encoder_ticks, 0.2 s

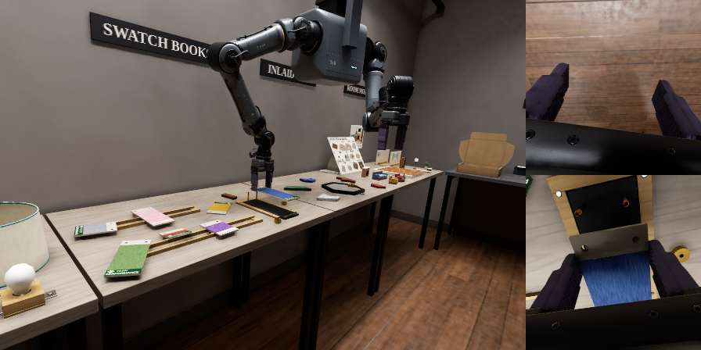R joints 11 70 -111 115 13 -43 76, -2 -333 87, 0 0 -100, -20 98 0, 75. L joints 13 -6 -43 100 11 -115 34, 390 -45 308, 0 0 -100, 0 100 0, 94. Torso joints 652. Base. Camera 991 -999 382, -81 55 -20, 55 83 6
2169,2850,781,3353,2199,1555,2914,75,2201,1974,1553,3190,2173,739,2431,94,652,0,0,2048

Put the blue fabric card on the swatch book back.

2149,2842,771,3332,2235,1569,2897,64,2201,1974,1553,3190,2173,739,2431,94,652,0,0,2048
